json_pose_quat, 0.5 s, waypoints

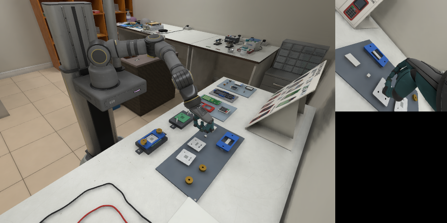R 613 76 864, 1 0 -100, 100 1 1, 5, tips 15 26 91, 15 49 92, 5 37 54. Base. Camera 830 -397 1315, -52 62 -59, 74 67 4
{"arm": {"position": [0.613, 0.076, 0.864], "rotation": [0.004, 0.702, 0.712, 0.004], "gripper": 0.005, "thumb": [0.015, 0.026, 0.091], "index": [0.015, 0.049, 0.092], "middle": [0.005, 0.037, 0.054]}, "base": [0.000, 0.000, 0.000]}

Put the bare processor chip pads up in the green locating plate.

{"arm": {"position": [0.501, 0.125, 0.862], "rotation": [-0.001, 0.707, 0.708, -0.001], "gripper": 0.000, "thumb": [0.015, 0.030, 0.088], "index": [0.016, 0.044, 0.089], "middle": [0.005, 0.037, 0.055]}}
